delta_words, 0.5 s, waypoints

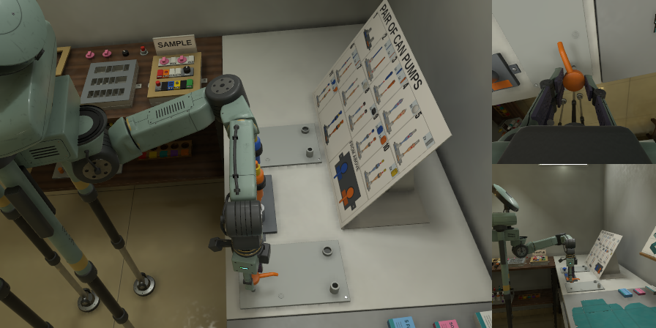R -54 961 462, 0 100 0, -20 0 -98, 36. Base. Camera 1053, -5 77 64, 100 7 0

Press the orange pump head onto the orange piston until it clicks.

R right 0 cw 60 close 15 B500500500
